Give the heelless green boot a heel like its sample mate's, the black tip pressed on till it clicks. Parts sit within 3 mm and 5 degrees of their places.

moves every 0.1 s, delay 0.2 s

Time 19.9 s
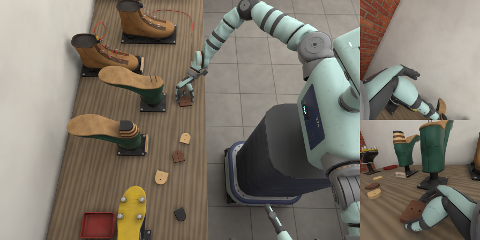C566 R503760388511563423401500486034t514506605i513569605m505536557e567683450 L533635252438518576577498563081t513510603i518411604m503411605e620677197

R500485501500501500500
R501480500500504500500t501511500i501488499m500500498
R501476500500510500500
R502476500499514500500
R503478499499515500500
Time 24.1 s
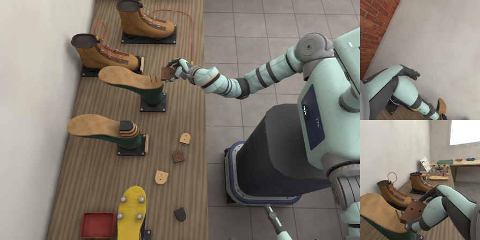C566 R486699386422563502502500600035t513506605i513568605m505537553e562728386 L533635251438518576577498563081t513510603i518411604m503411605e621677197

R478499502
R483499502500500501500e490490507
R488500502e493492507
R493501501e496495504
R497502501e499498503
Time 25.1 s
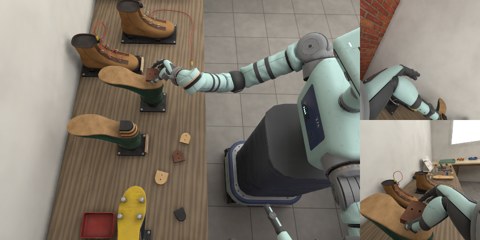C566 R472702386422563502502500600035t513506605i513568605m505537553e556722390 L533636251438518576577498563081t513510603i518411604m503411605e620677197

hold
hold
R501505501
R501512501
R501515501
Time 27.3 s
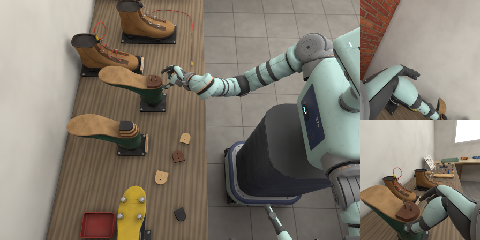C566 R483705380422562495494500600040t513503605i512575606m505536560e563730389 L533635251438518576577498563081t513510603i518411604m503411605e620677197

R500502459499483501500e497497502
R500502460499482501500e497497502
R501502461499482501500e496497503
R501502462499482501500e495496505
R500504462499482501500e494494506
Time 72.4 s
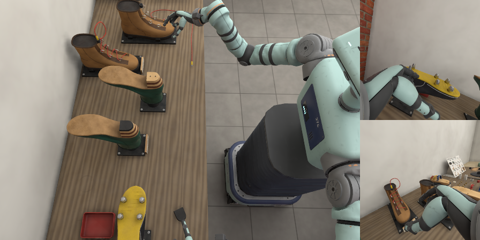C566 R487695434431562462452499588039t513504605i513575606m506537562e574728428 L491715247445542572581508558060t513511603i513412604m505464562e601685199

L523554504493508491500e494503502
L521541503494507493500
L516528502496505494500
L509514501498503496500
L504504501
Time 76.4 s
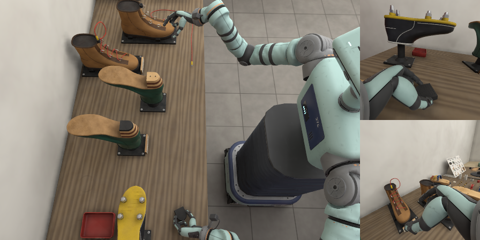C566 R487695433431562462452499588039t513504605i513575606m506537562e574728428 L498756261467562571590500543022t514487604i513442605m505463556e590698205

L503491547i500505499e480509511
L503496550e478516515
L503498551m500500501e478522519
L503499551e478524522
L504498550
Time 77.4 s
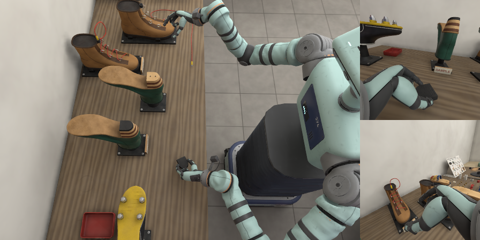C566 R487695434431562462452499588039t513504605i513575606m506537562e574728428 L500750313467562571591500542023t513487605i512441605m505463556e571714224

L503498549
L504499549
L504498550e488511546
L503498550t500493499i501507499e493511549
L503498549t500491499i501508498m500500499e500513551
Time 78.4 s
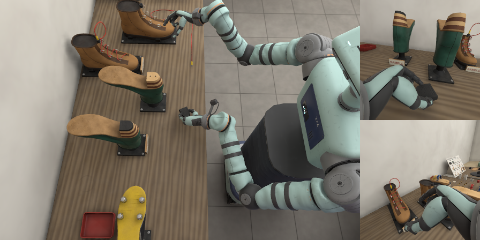C566 R487695434431562462452500588039t513504605i513575606m506537562e574728428 L503750370467562571591500542022t513487605i513442605m505462554e562731275

L503516525e501494526
L501520508e500496510
L500515500e498497503
L500507498t501491499i502508499
L501503498t500497500i500503500
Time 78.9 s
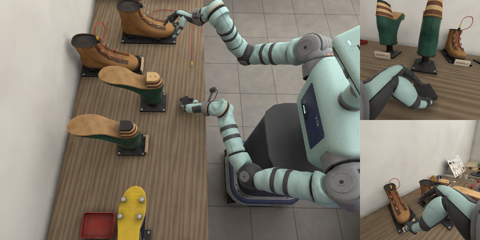C566 R487695434431562462452500588039t513504605i513575606m506537562e574728428 L504759385466562571591500543022t513486605i512442605m505462553e562728293

Lt500501500i500499500
L501499499t500502500
Lt500502500i500499500
Lt500502500i500498500
Lt500505500i500493500m500500501
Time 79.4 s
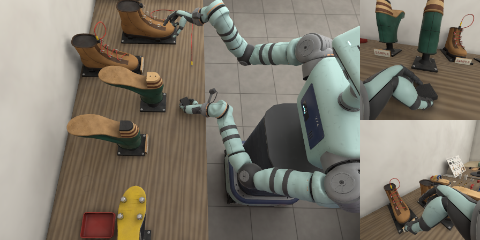C566 R487695434431562462452500588039t513504605i513575606m506537562e574728428 L504760385467562571591500542025t513488605i512440605m505462553e563728293

Li500490500m500501504
Li500490500m500502506
R503500498t500501500i500499500 L501496499t499501500i500492500m500501506
R509508491t500504500i500497500 L502483496t499499500m500500505
R516516482t500501500i500499500 L503469492i501500500m500500504
R522523476500501499500t500503500i500498500 L502461484t500494500i500507500m500500502e493498485
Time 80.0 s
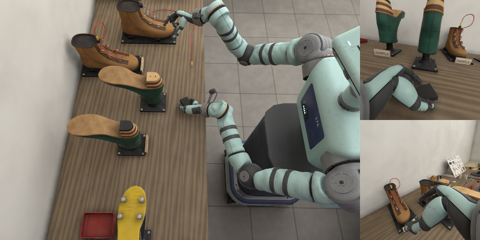C566 R488696433431562462452500588039t513504605i513574606m506537562e576730427 L504759384467562571591500542034t513493605i513429605m505464559e562728292

R525527473t500499500i499501500 L500458477t500492500i500509500m500500499e491496480
R526529473500501500500 L499458473t500496500i500505500m500500499e492497478
R526529473500501500500i500501500 L498459470t500504500i500496500m500500501e493497478
R526529473500501499500 L498459470t500509500i500490500e494496479
R526530473500501499500 L498459470e494495481
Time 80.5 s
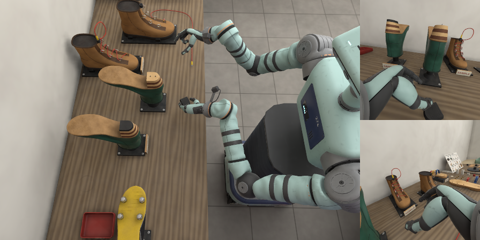C566 R499709422430562463453500588036t513506605i513573606m506537562e588741420 L504740375467562571591500542025t513487605i513436605m505463561e559728284

R525530473500501499500 L498460469e493494483
R524530472500501499500 L498460469e493493484
R522531472500501500500 L497460470e493491486
R520533474500501500500e537504492 L497459470e493490487
R516534475500501499500e531502494 L498460470e492489489
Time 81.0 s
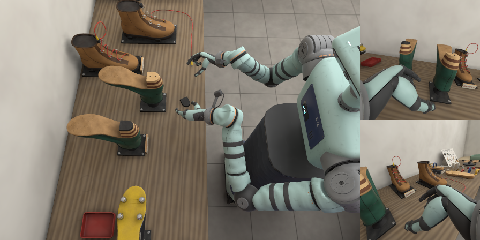C566 R513727407430563465456500590037t513505605i513574606m506537562e609750411 L503718358467562571591500542038t512495605i513426605m505463563e556725273

R510535477500501499500e524501493 L498463472e492489490
R501530483e513500496 L499469477e493490492
R495523490e503500499 L499476482
R496512496e499500500 L500487491
Re499501500 L501495497
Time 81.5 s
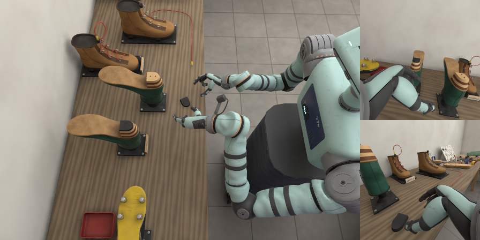C566 R519746394429563467458500591037t513505605i513574606m506537562e624751407 L501698343467562571591500542039t512496605i513426605m505463563e552719267

hold
hold
hold
hold
L501498500
R500498499 L502497500
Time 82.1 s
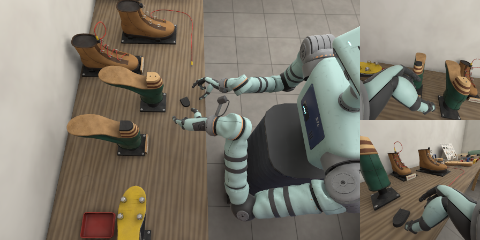C566 R518749393430563467457500590037t513505605i513574606m506537562e624751407 L501695340467562571591500542039t512496605i513426605m505463563e551718266

hold
hold
hold
R494505496
R486512491e487500499
R483515490e483499503
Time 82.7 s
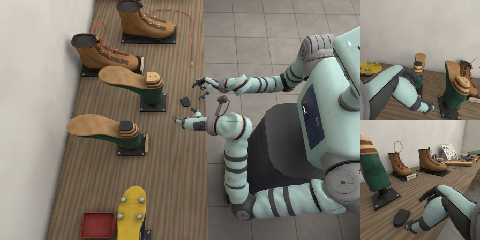C566 R517749393430563467457500590037t513505605i513574606m506537562e624751407 L501694340467562571591500542039t512496605i513426605m505463563e551718267

R483515491500500501500e482499507
R485514492e483499505
R488511493t500502500i500499500e487499500
R491507495t500504500i500496500e490499498
R495505497e493500498
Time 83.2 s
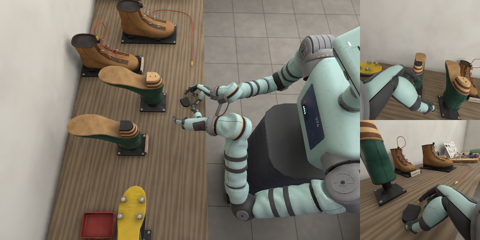C566 R508758388429562467458500591037t513505605i513574606m506537562e615751408 L501694340467562571591500542039t512496605i513426605m505463563e551718267

R498501498t500504500e496500499
Rt499504500i499496500e498500500
Ri500496500
Rt499504500
Rt499504500i500496500
Rt499504500i500495500
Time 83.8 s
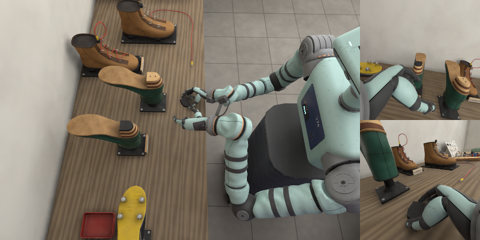C566 R505760386429562467458500591029t514511605i513568606m506537562e613751408 L501694340467562571591500542039t512496605i513426605m505463563e551718266

Rt499504500
Rt499503499i500497499
Rt499507499i500493499m500500498
Rt499511498i500490498m500500497
hold
Rt500512499i501488499m500500497
Rm500500497
R501496501
R501491501
R501484500m500500497
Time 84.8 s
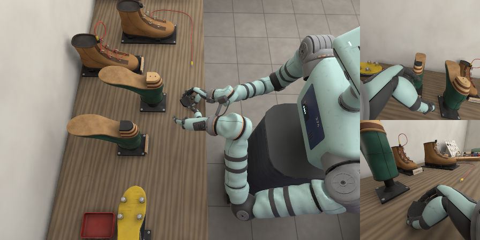C566 R505760387429562467458500591026t514513605i513566605m506537557e613751408 L501694340467562571591500542039t512496605i513426605m505463563e551718266

R501476500500498500500t500508499i500492499
R501465501500492500500t500505499i500495499e489496512
R501456501500486500500m500501500e485493522
R502453501500484500500t500506499e482491524
R503454500500483500500t500507499i500493499e480489525
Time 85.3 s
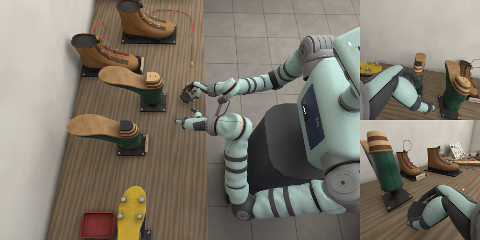C566 R505747387432563461450500587027t513512605i513566605m506537554e611750409 L501694340467562571591500542039t512496605i513426605m505463563e551718267

R503455500500482500500t500509499i500492499e478487525
R503456500499482500500t501510499i501491499m500500499e477484526
R501458500499482500500t501511499i501490499e475481527
R497459501500482500500t501512499i501489499m500500498
R490462505500482500500
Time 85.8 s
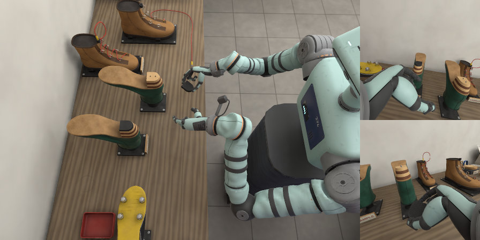C566 R507720387451563439422500563027t513513604i513566605m506538554e597742426 L501694340467562571591500542039t512496605i513426605m505463563e551718266

R482466508500482500500
R474471511499482500500
R468477513499483500500
R464483515499483501500
R461488516500483501500e467477494
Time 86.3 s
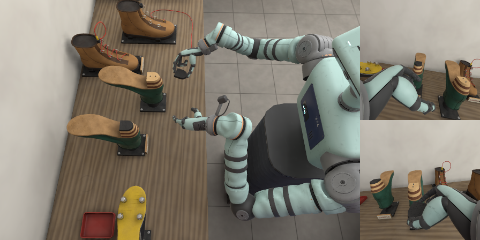C566 R495704392475563426405501533026t513513605i513566605m506538553e581725438 L501694340467562571591500542039t512496605i513426605m505463563e551718267

R458491517500484500500e463475488
R459493516500485500500e462471486
R466495513500490501500
R477497508500495501500
R489499503501498500500
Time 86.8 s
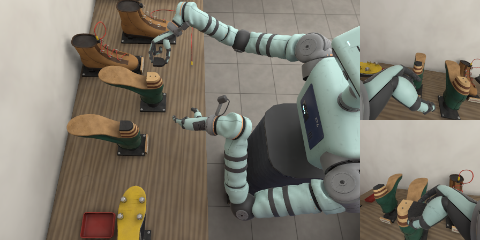C566 R476699401496562422400500505026t513513605i513566605m506538553e565713435 L501695340467562571591500543039t512496605i513426605m505463563e551718267

hold
Rt501507499i501492499
Rt501504499i501495499m500500501
Rm500500502
Rt500506499
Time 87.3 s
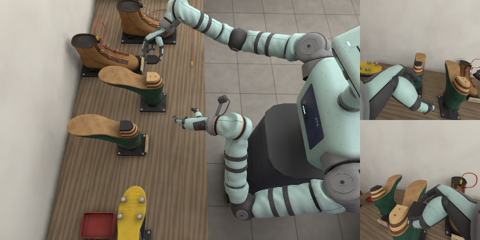C566 R471699402498562422400500502026t513513605i513567605m506538553e560708432 L501694340467562571591500542039t512496605i513426605m505463563e551718267

Rt500508499i500493500
R502499498t500509499i500492500
Rt501510499i500491499m500500499
Rt501510499i501489499
Rt501511499i501488499
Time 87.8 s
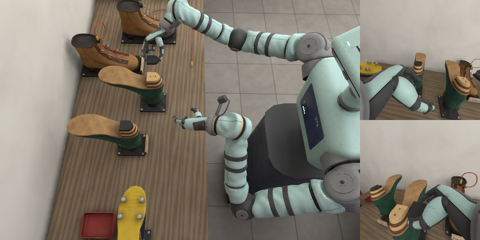C566 R471699402498563422400500502027t513513604i513567605m506538555e560708432 L501694340467562571591500542039t512496605i513426605m505463563e551718267

Rm500500499
R501498492
R501497480t501510499i501491499
R502497473t500507499i500495499
R502498473500501499500t500505499i500496499m500500501
R501499478m500500502
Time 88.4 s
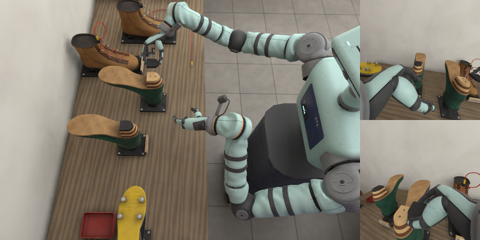C566 R471699397498563422400500502027t513513605i513566606m506538553e560709431 L501694340467562571591500542039t512496605i513426605m505463563e551718267

R501500483t501506499i501493499
R501501488t501508499i501492499
R501502493t501509499i501491499m500500499
R502502496t501510499i501490499
R502503498t501511499i501489499
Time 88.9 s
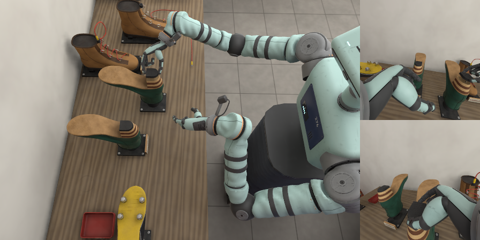C566 R471700387498563422400501503027t514513604i513566605m506538555e559711427 L501694340467562571591500542039t512496605i513426605m505463563e551718267

R501504499t501512499m500500499
R501505499
R501504499
hold
Rt500510499i501490499
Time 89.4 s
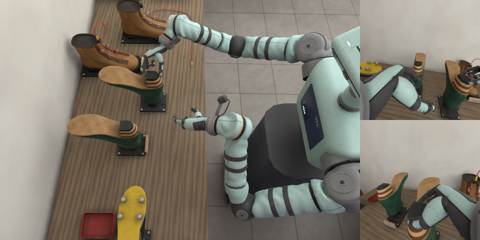C566 R471703387498562422400501503026t514513605i513566605m506538553e559713427 L501694340467562571591500542039t512496605i513426605m505463563e551718267

Rt499511498i501489498
hold
Rt499506499i500494499
Rt500501500i500500501
Rt500499500i500501500
Rt500499500i500502500
Rt500498500i500502500
Rt500497500i500503500
Rt500497500
R502498499i500501500
Rt499499500m500499504
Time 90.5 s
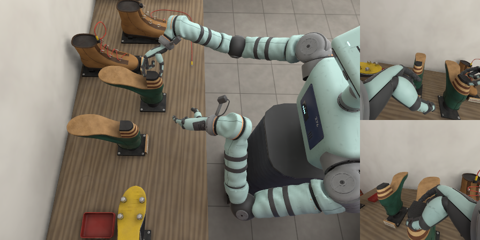C566 R471704386498562422400501503031t514510604i513570605m506538553e559713427 L501694340467562571591500542039t512496605i513426605m505463563e551718267

R501497499m500499506
R501495500m500499507
R501492501t499500500m500500505
R502490500t499506500i500495500m500500504
R502491499t499512500i500489500
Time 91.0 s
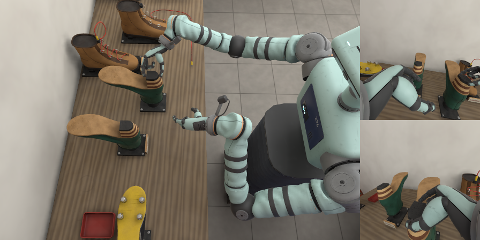C566 R471703387498562422400501503033t514508604i513571605m506536558e559713427 L501694340467562571591500542039t512496605i513426605m505463563e551718267

R501492499t500512500i500488500
R501494499t500511500i500488500
Rt500500499i500498500
R502497500t500504499i500494499m500500499
Rt500502500i500496500m499500500
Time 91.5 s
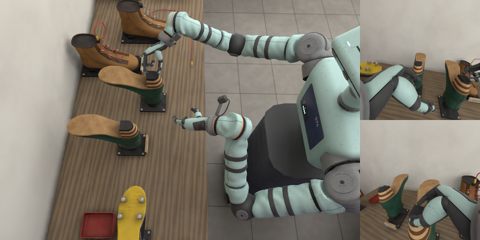C566 R471699387498562422400501503015t513520605i513559606m506536562e559711428 L501694340467562571591500542039t512496605i513426605m505463563e551718267

hold
R501500499t500503500
Rt500501500i500498500
R501500499t500505499i501494498m500500499
R502501499t500499500i500499499m500500501
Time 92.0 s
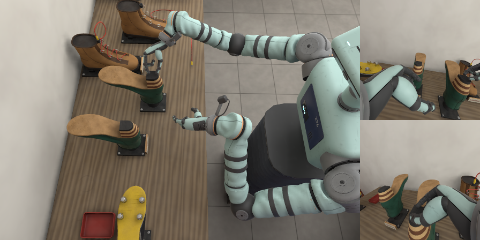C566 R471699387498562422400501503010t513523604i513553606m505536562e559711428 L501694340467562571591500542039t512496605i513426605m505463563e551718267

R502503499t500503499i500496499m501500500
R501504499t500506499i500495499m500500498
R501504499t500509498i501492498m500500497
R501507498500500499500t500508498
R501509498i501496499m500500497e500505494
